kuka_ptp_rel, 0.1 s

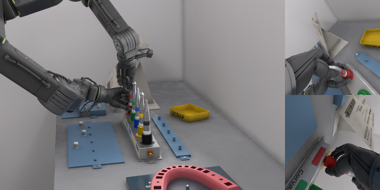R joints 47 -8 -89 70 -25 -66 15, 541 163 58, 82 -40 -41, 44 90 0, 27, tips 13 20 105, 20 62 105, 6 59 106, -8 34 56, -18 33 50. L joints 112 9 -142 87 100 -78 150, 539 165 137, 0 0 -100, -10 -100 0, 11, tips 14 -26 105, 16 -52 106, 2 -47 106, -11 -42 102, -23 -42 91. Torso joints 809. Base. Camera 329 -1433 514, 15 96 -25, 99 -16 -3

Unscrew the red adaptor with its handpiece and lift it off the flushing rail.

R: PTP_REL {A1 0.62, A2 1.71, A3 -0.49, A4 1.80, A5 0.69, A6 2.68, A7 -0.74}
R: GRIP(9.3)
R: SET_thumb({thumb_x 1.1, thumb_y 8.2, thumb_z -1.9})
R: SET_index({index_x -1.0, index_y -4.0, index_z 0.0})
R: SET_middle({middle_x 0.0, middle_y -3.6, middle_z -1.0})
R: SET_ring({ring_x 0.0, ring_y -0.1, ring_z -2.7})
R: SET_little({little_x 0.0, little_y 0.0, little_z -1.0})
L: PTP_REL {A1 1.25, A2 2.48, A3 -0.13, A4 4.85, A5 -7.46, A6 3.52, A7 -4.43}
L: GRIP(13.5)
L: SET_thumb({thumb_x -0.4, thumb_y 1.9, thumb_z 0.1})
L: SET_index({index_x -0.1, index_y -1.0, index_z 0.0})
L: SET_little({little_x 0.0, little_y -1.3, little_z 0.0})
